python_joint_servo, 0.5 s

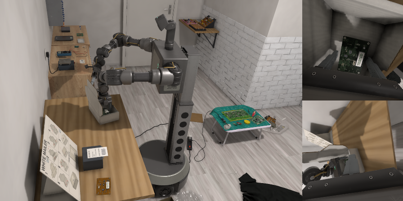R joints 85 44 -99 102 -28 3 -36, 599 -126 147, 31 71 -63, 16 -69 -70, 0. L joints 93 7 -116 90 -64 3 104, 514 74 29, 0 0 -100, -93 -36 0, 86. Torso joints 743. Base. Camera 532 1668 1139, -19 -82 -53, -98 18 8
right.servo_j([1.481, 0.776, -1.726, 1.775, -0.494, 0.058, -0.623])
right.gripper.move(0.000)
left.servo_j([1.623, 0.115, -2.028, 1.568, -1.122, 0.054, 1.823])
left.gripper.move(0.086)
torso.move(0.743)
base.move(0.000, 0.000, 0.000)

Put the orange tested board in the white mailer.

right.servo_j([1.481, 0.777, -1.726, 1.777, -0.494, 0.057, -0.623])
left.servo_j([1.678, 0.132, -1.991, 1.617, -1.163, 0.088, 1.852])
